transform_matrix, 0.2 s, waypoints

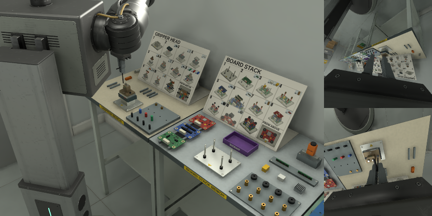R 520 -60 1050, 0 0 -100, 56 83 0, 4. L 399 309 1107, 0 -71 -71, 100 0 -1, 22. Base. Camera -860 -622 1774, 81 21 -54, 24 -97 -1
right matrix: -0.827 0.562 -0.002 0.520 0.562 0.827 -0.004 -0.060 0.000 -0.005 -1.000 1.050; gripper: 0.004
left matrix: -0.005 1.000 -0.003 0.399 0.707 0.002 -0.708 0.309 -0.708 -0.005 -0.707 1.107; gripper: 0.022
base: 0.000 0.000 0.000

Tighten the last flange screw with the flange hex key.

right matrix: -0.817 0.577 -0.001 0.519 0.577 0.817 -0.004 -0.060 -0.002 -0.004 -1.000 1.041; gripper: 0.000
left matrix: -0.004 1.000 -0.004 0.399 0.709 0.000 -0.705 0.308 -0.705 -0.005 -0.709 1.107
